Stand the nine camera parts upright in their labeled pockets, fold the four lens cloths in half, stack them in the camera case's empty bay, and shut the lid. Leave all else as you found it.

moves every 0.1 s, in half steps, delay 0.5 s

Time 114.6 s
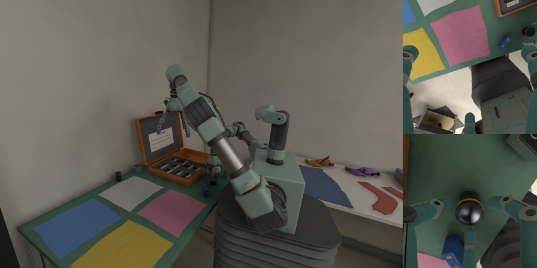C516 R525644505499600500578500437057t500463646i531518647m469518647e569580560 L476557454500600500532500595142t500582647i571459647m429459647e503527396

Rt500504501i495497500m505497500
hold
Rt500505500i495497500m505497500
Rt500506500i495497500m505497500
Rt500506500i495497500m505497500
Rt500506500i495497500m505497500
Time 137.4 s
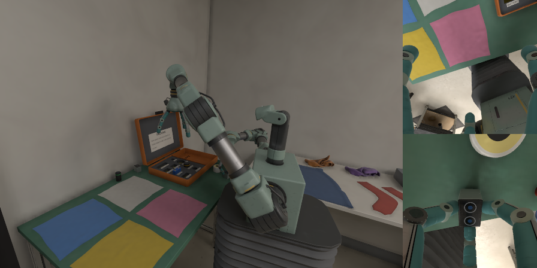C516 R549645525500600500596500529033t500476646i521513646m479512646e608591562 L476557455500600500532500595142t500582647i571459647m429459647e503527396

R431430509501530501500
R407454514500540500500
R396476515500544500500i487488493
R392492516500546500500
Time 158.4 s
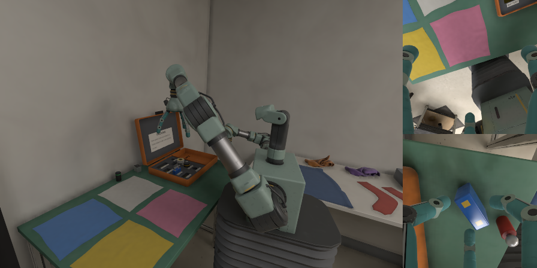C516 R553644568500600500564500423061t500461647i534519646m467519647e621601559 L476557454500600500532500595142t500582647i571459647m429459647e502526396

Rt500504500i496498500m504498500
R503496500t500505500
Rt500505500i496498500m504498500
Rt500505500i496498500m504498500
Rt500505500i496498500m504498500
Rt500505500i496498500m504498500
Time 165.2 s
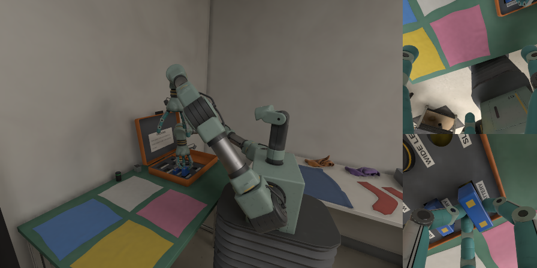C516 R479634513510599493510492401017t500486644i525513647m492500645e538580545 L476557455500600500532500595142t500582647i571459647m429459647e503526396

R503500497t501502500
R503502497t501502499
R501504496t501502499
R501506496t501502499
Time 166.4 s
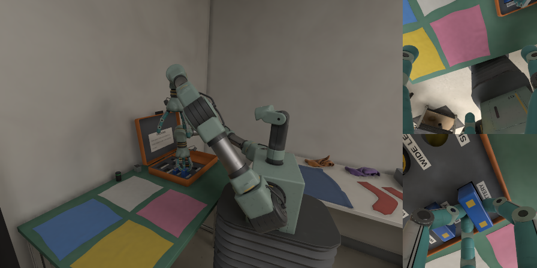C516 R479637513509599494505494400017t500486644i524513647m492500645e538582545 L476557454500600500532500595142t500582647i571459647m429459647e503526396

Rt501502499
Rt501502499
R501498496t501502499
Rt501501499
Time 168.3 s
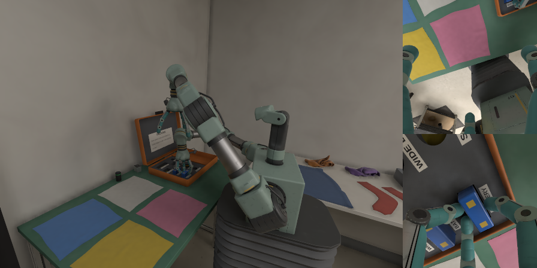C516 R479641513509599494505494400026t500481645i528515647m488502645e538585546 L476557455500600500532500595142t500582647i571459647m429459647e503527396

Rm500501500
hold
hold
R503486497
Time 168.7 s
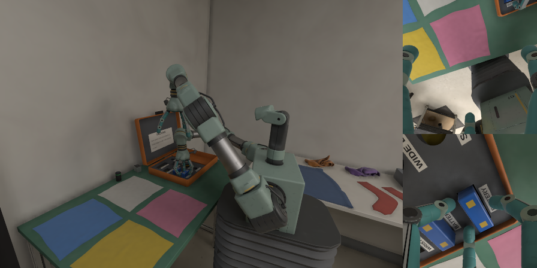C516 R479641513509599494505494400051t500468646i533519646m472515646e538585546 L476557454500600500532500595142t500582647i571459647m429459647e503526396

R503474497
R503456497
R507444498501498501500
R524438506500492503500
R547442517500484503500
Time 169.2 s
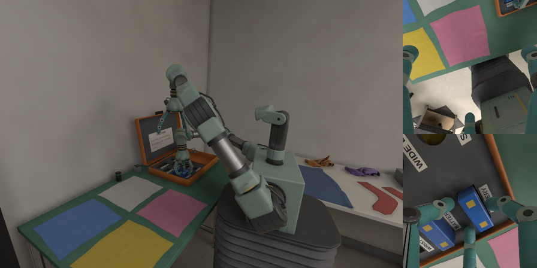C516 R479641513509599494505494400049t500467647i529516647m472516646e538585546 L476557454500600500532500595142t500582647i571459647m429459647e503526396

R578458534500474503500
R601476545500466503500
R616490551500462503500
R621494552500460503500
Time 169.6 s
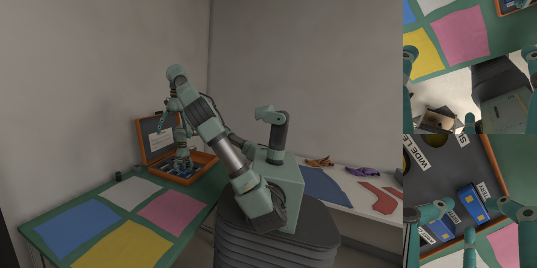C516 R479636513509599494505494400049t500467647i528516647m472516646e538581545 L476557455500600500532500595142t500582647i571459647m429459647e503526396

R622496551502460504500
R621496550502460504500
R621496550500460503500
R621496552500460503500
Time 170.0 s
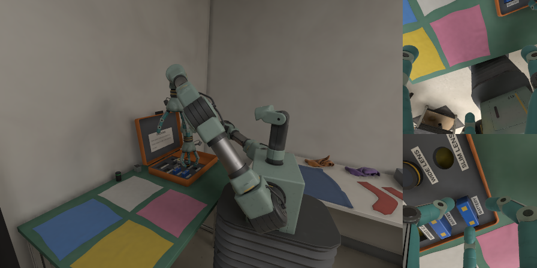C516 R487628517507600495515494401049t500467647i528516647m472516646e549577551 L476557454500600500532500595142t500582647i571459647m429459647e503526396

R621496552500458503500
R621496552500458503500
R621496552500458503500
R621494552502460504500
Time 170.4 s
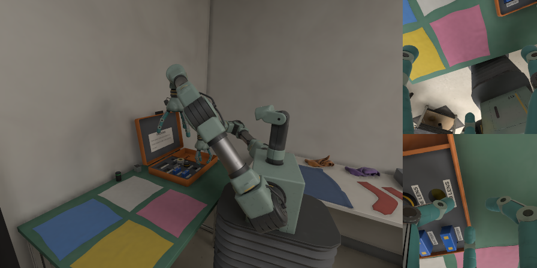C516 R510628527505600498540496409049t500467647i528516647m472516646e569578559 L476557455500600500532500595142t500582647i571459647m429459647e503527396

R621494552502460504500
R619498551503460503500
R612516547501460501500
R600534542501464501500
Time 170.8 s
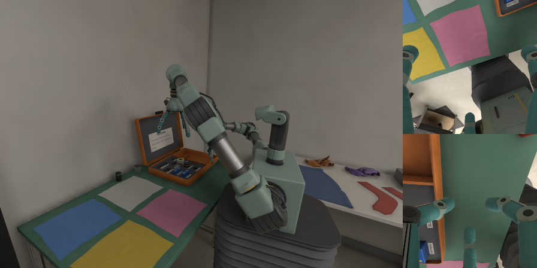C516 R530627536503600499561497421049t500467647i528516647m472516646e592582563 L476557455500600500532500595142t500582647i571459647m429459647e503527396

R572558529500474500500e585548467
R543572516e564526472
R517572505
R506560500
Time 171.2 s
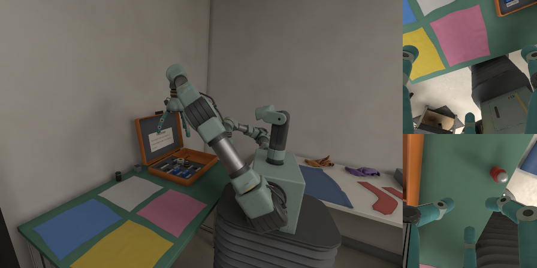C516 R551627546501600500578499437049t500467647i528516647m472516646e614593561 L476557454500600500532500595142t500582647i571459647m429459647e503527396

R500542497501500501500
R500526497
hold
hold
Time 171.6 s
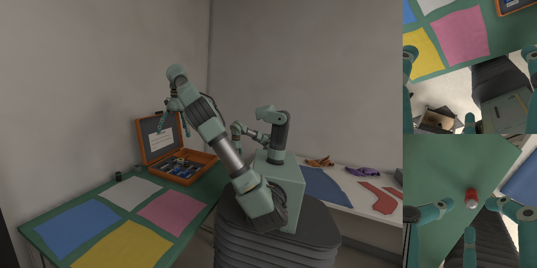C516 R564636552500600500587500451049t500467647i528516647m472516646e629603555 L476557455500600500532500595142t500582647i571459647m429459647e503527396

hold
hold
Rt500505500i495498500m504498500
hold
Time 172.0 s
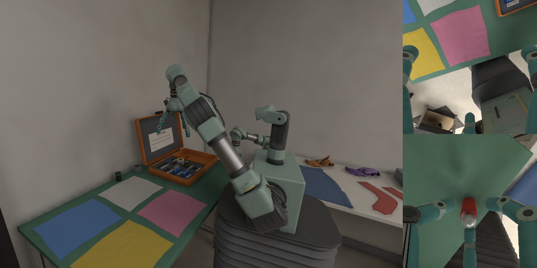C516 R565645552500600500587500451049t500467647i528516647m472516646e632605554 L476557454500600500532500595142t500582647i571459647m429459647e503527396

Rt500505500i495497500m504498500
Rt500505500i496497500m504498500
Rt500505500i496497500m504498500
Rt500505500i495497500m504498500
Rt500505500i495497500m504498500
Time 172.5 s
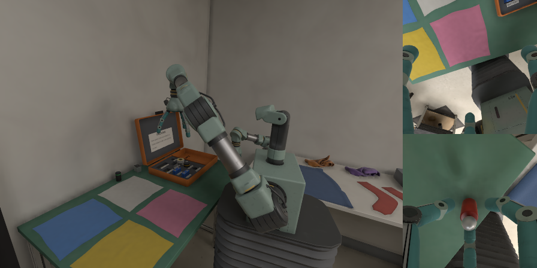C516 R565645552500600500587500451045t500470647i526515647m473515647e632605553 L476557454500600500532500595142t500582647i571459647m429459647e503527396

Rt500505500i495497500m504498500
Rt500505500i495497500m504497500
Rt500505500i495497500m504497500
Rt500501500i499499500m501499500
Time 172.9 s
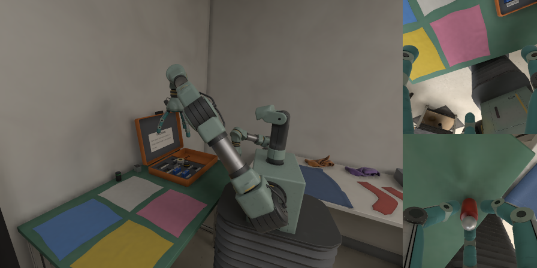C516 R565645552500600500587500451033t500476647i521512647m478513647e632605553 L476557454500600500532500595142t500582647i571459647m429459647e503527396

Rt500504498i494497497m506496497
Rt500508496i489494494m511493494
Rt500512494i486492491m514491492
Ri486492492m514492493
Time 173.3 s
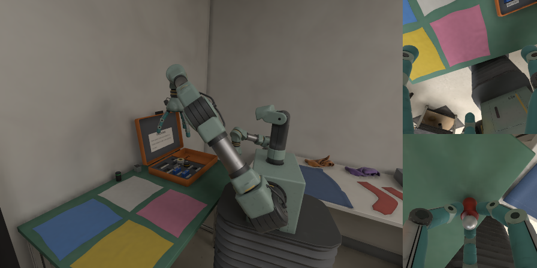C516 R565645552500600500587500451024t500481647i516509647m481511647e632605553 L476557454500600500532500595142t500582647i571459647m429459647e503527396

Ri487493493
Rt500510495
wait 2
R503486497
R503474497
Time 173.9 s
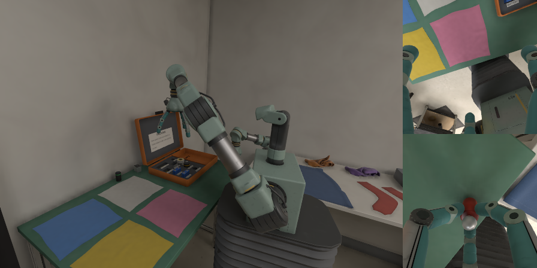C516 R565645552500600500587500451020t500483646i514508646m482510646e632605553 L476557455500600500532500595142t500582647i571459647m429459647e503527396

R501458499
R500444497
R497426497
R491414497
R466410498
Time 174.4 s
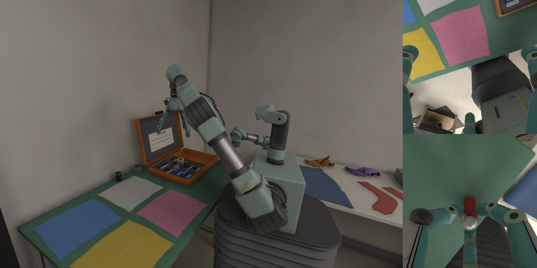C516 R565645552500600500587500451020t500483646i514508646m483510646e632605553 L476557454500600500532500595142t500582647i571459647m429459647e503527396

R438418499
R407440500
R388464502
R380484503
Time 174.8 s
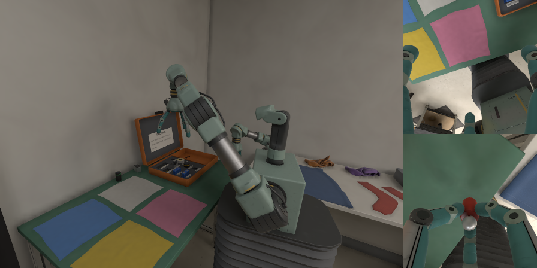C516 R565639552500600500587500451020t500483646i514508646m483510646e631602555 L476557454500600500532500595142t500582647i571459647m429459647e503527396

R377492503500500500500
R377496500
R376496501
R376496501
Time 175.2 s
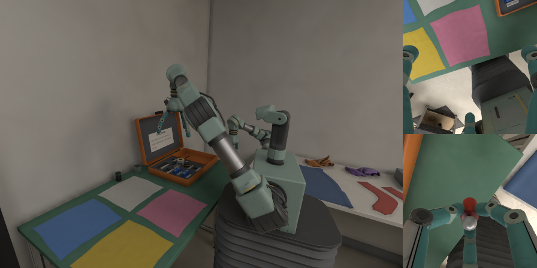C516 R556624552500600500587500451020t500483646i514508646m483510646e619595559 L476557454500600500532500595142t500582647i571459647m429459647e503527396

R377496503
R377498503e385478486
R377498503
R376496501m513491493
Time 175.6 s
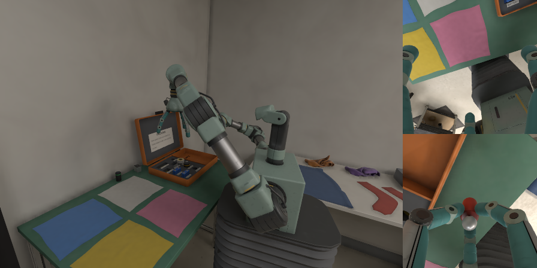C516 R538622553501600500587500452020t500483646i514508646m483510646e599589563 L476557455500600500532500595142t500582647i571459647m429459647e503527396

R378494501
R387496501
R401496501
R418496500
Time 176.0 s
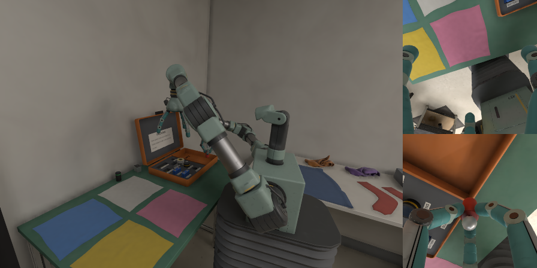C516 R514622554501600500587499452020t500483646i514508646m483510646e580585562 L476557454500600500532500595142t500582647i571459647m429459647e503526396

R434496501
R452496499
R466496498
hold
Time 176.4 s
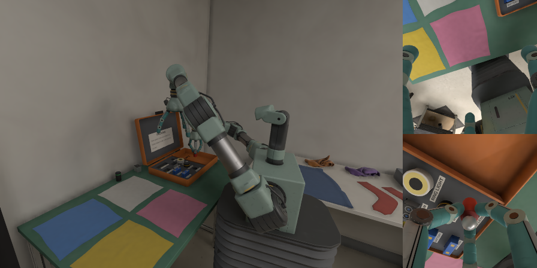C516 R495622555501600500587499452020t500483646i514508646m482510646e560582557 L476557454500600500532500595142t500582647i571459647m429459647e503526396

hold
R500496497
hold
hold
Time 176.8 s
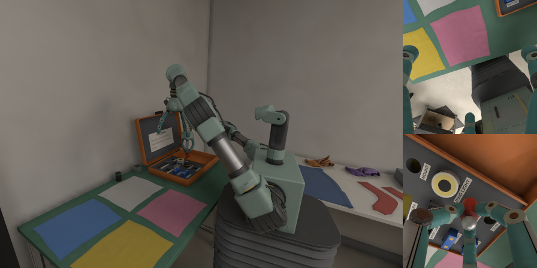C516 R480622556501600500587499451020t500483646i514508646m482510646e548580552 L476557454500600500532500595142t500582647i571459647m429459647e503526396

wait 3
R501496496
hold
hold
R503496497
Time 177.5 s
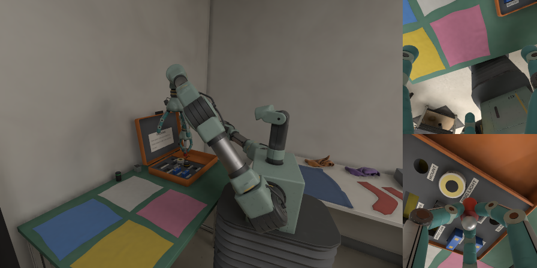C516 R477622556500600500587500452020t500483646i514508646m482510646e546580550 L476557455500600500532500595142t500582647i571459647m429459647e503526396

R504496498 B500500501
R506496500
R508496500 B500499503
R510496501500502500500 B500499504
R511496502 B500499505
R513496504500504500500 B499499505
R514496505 B499498507
R519496506500504500500 B500498508
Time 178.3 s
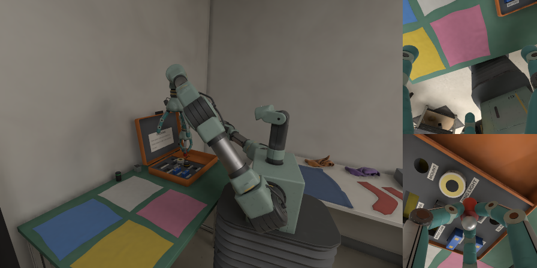C516 R477622556500600500588500452020t500483646i514508646m482510646e546580550 L476557454500600500532500595142t500582647i571459647m429459647e503526396

R520496508500504500500 B500498508
R519498509500504500500 B500498509
R520496511500504500500 B499498510
R524496512500506500500 B499497511
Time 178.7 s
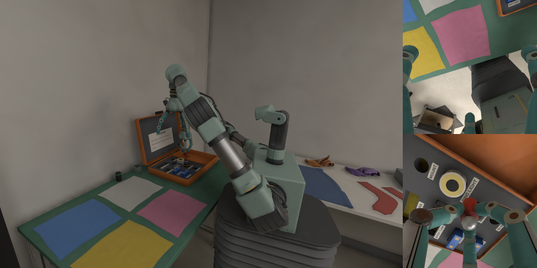C516 R477622556500600500588500452020t500483646i514508646m482510646e546580551 L475557453500600500531500595142t500582647i571459647m429459647e503526395

R526496510500506500500 B499497512
R529496513500506500500 B500497513
R529496516500506500500 B500497514
R530496515500506500500 B499496515
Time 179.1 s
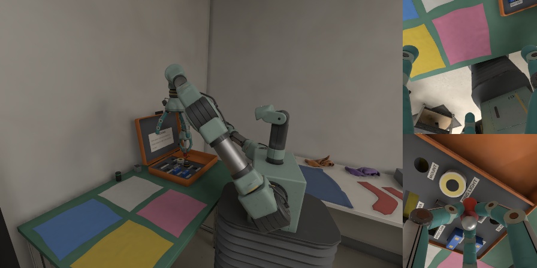C516 R477622556500600500588500452020t500483646i514508646m482510646e546580552 L475557451500600500528500596142t500582647i571459647m429459647e504526394

R532498516500508500500 B499496515
R536496517500508500500 B499496516
R537496519500508500500 B499496517
R537496519500508500500 B499496518
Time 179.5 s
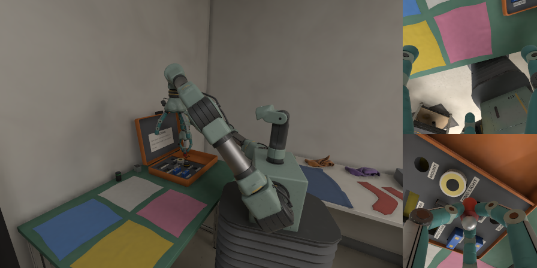C516 R477622555500600500588500452020t500483646i514508646m482510646e545580554 L475557448500600500525500597142t500582647i571459647m429459647e506526392

R539496520500510500500 B499496518
R539496520500510500500 B499496519
R542496523501510499500 B499496519
R543496524501510499500 B499495520
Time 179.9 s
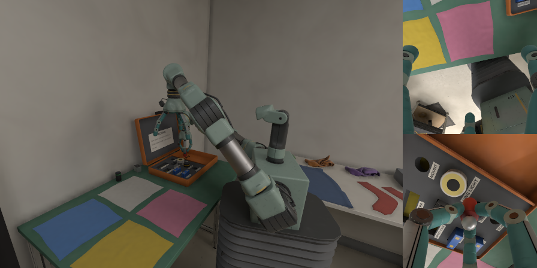C516 R477622555500600500588500452020t500483646i514508646m482510646e545581557 L474557445500600500520500598142t500582647i571459647m429459647e508526390

R543496524500510500500i488493494m514491492 B499495521
R545496525500510500500 B499495522
R546496524500510500500 B499495522
R548496525500510500500 B499494522
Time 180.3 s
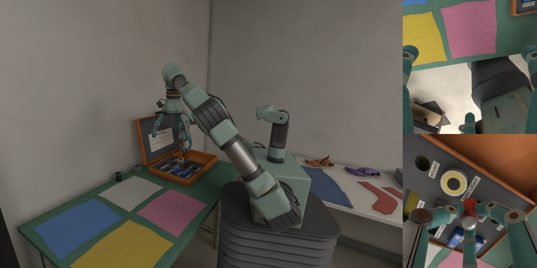C516 R477622555500600499588500452020t500483646i514508646m482510646e545582559 L474557441500600500516500599142t500582647i571459647m429459647e510526388

R549496527500510500500 B499494523
R550496528500512500500 B499495523
R550496528500512500500 B499495524
R552496527500512500500 B499494524
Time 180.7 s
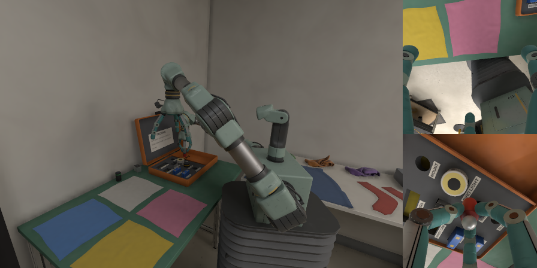C516 R476622555500600500588500452020t500482646i515508646m483510646e544582562 L474557436500600500510500600142t500582647i571459647m429459647e513526385

R552496529500512500500 B499494525
R553498531500512500500 B499494525
R553496531501512499500 B499494525
R555496529501512499500 B499494526
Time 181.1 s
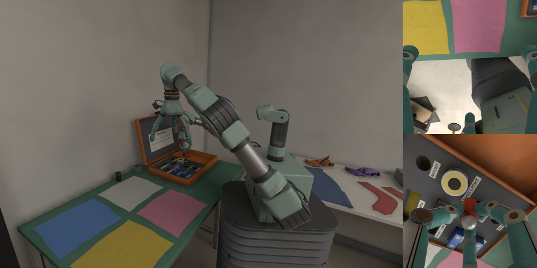C516 R476622555500600500588500453020t500482646i515508646m483510646e543583565 L474557431500600500502500600142t500582647i571459647m429459647e517526383

R555496529500512500500 B498494526
R555496529500512500500 B498494526
R556496531500512500500 B499494526
R558496532500514500500 B499494526
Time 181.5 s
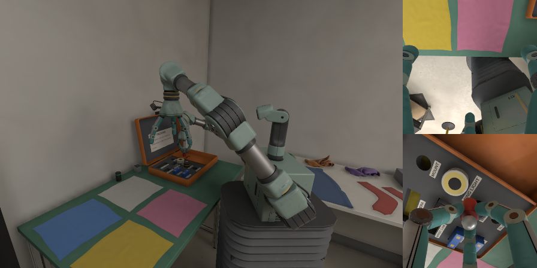C516 R476622555500600500588500453020t500482646i515508646m483510646e542585568 L474557425500600500495500600142t500582647i571459647m429459647e521526380

R555496532500514500500 B499494526
R555496532500514500500 B499494527
R558496532501512499500 B499494527
R556496531501512499500 B498493527
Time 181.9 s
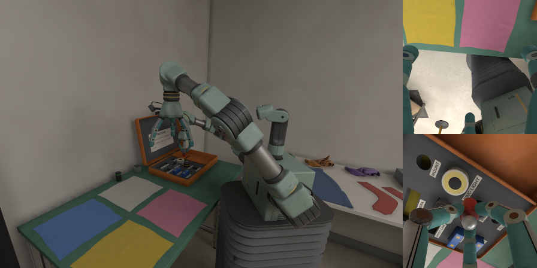C516 R476622555500600500588500453020t500482646i515508646m483510646e540587570 L476557419500600500488500599142t500582647i571459647m429459647e525526378

R556498531500512500500 B498493526
R556498531500512500500 B499494526
R555498532500514500500 B499494526
R555496529500514500500 B499494526
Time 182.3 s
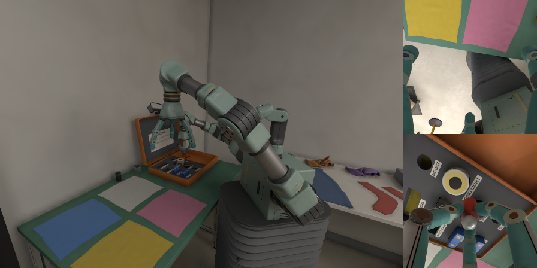C516 R475622554500600500588500453020t500482646i515508646m483510646e538590572 L477557413500600500480500598142t500582647i571459647m429459647e529527376

R555496529500512500500 B499494526
R556496533500512500500 B499494526
R555494532501512499500 B499494526
R555494532500512500500 B499494525
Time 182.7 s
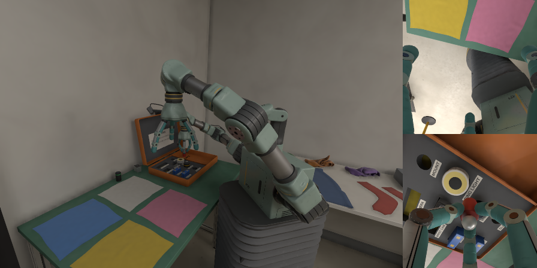C516 R476622555500600500588500453020t500482646i515508646m483510646e536594574 L479557407500600500473500596142t500582647i571459647m429459647e534526374

R553494531500512500500 B499494525
R553496531500512500500 B498494524
R552496529500512500500 B498494524
R552496529500512500500 B499495524
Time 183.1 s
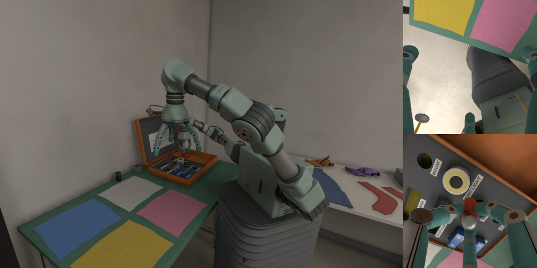C516 R475622554500600500588500453020t500482646i515508646m483510646e534596575 L481557401500600500465500594142t500582647i571459647m429459647e539527373

R550496528500512500500 B499495524
R548496528501512499500 B499495523
R548496528500510500500 B499494522
R548496528500510500500 B499495521
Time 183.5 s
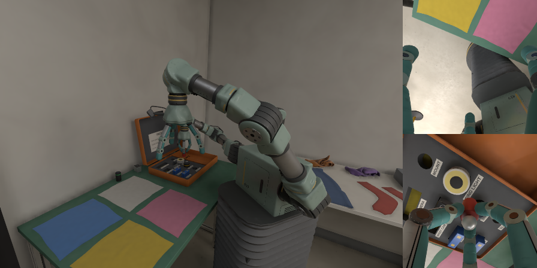C516 R475622554500600500588500453020t500482646i515508646m483510646e533596577 L484557397500600500460500591142t500582647i571459647m429459647e543527372

R546496527500510500500 B499495521
R545496525500510500500 B499495521
R543496524500510500500 B499495520
R540498524500510500500 B499496519
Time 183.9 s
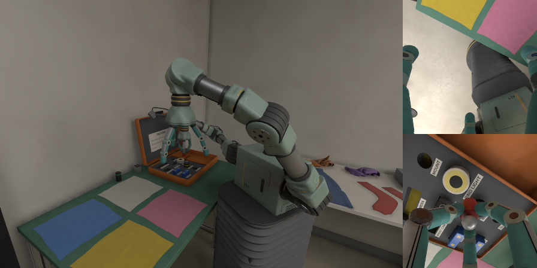C516 R475622554500600500588500453020t500482646i515508646m483510646e533596577 L487557391500600500453500588142t500582647i571459647m429459647e548527371

R540496524500510500500 B499496519
R539496523500508500500 B499496518
R539496523500508500500 B499496517
R538498521500508500500 B499496516
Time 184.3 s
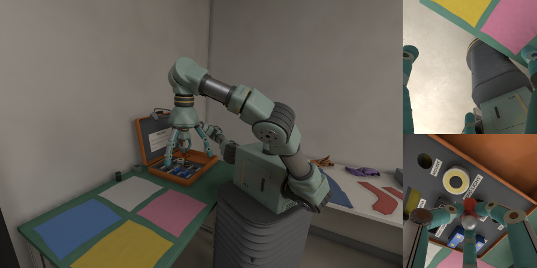C516 R475622554500600500588500453020t500482646i515508646m483510646e532596578 L490557388500600500447500585142t500582647i571459647m429459647e552527371

R535496519500508500500 B499496516
R532496519500508500500 B500496515
R530496517500506500500 B500496514
R530498517500506500500 B499497513
